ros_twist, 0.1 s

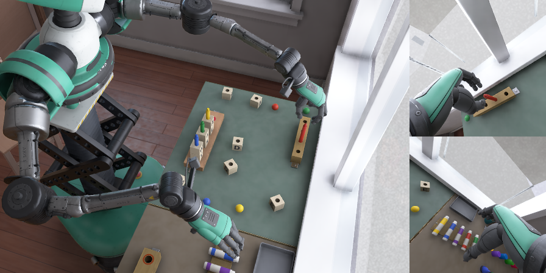R 602 -358 192, 0 -1 -100, 100 0 0, 96, tips 15 -12 123, 21 106 124, 4 106 125, -13 107 122, -28 104 102. L 759 147 163, -1 0 -100, -100 0 1, 29, tips 15 -24 125, 24 -69 125, 7 -69 126, -10 -40 66, -21 -39 60. Base. Camera 708 -805 1157, -19 60 -78, 95 31 1

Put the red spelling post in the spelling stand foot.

right_twist: {linear: {x: 0.000, y: 0.000, z: 0.000}, angular: {x: 0.00, y: 0.00, z: 0.00}}
right_gripper: {position: 0.096}
right_thumb: {thumb_x: 0.000, thumb_y: 0.000, thumb_z: 0.000}
right_index: {index_x: 0.000, index_y: 0.000, index_z: 0.000}
right_middle: {middle_x: 0.000, middle_y: 0.000, middle_z: 0.000}
right_ring: {ring_x: 0.000, ring_y: 0.000, ring_z: 0.000}
right_little: {little_x: 0.000, little_y: 0.000, little_z: 0.000}
left_twist: {linear: {x: 0.005, y: -0.001, z: -0.001}, angular: {x: 0.00, y: 0.00, z: 0.00}}
left_gripper: {position: 0.029}
left_thumb: {thumb_x: 0.000, thumb_y: 0.000, thumb_z: 0.000}
left_index: {index_x: 0.000, index_y: 0.000, index_z: 0.000}
left_middle: {middle_x: 0.000, middle_y: 0.000, middle_z: 0.000}
left_ring: {ring_x: 0.000, ring_y: 0.000, ring_z: 0.000}
left_little: {little_x: 0.000, little_y: 0.000, little_z: 0.000}
cmd_vel: {linear: {x: 0.000, y: 0.000}, angular: {z: 0.00}}
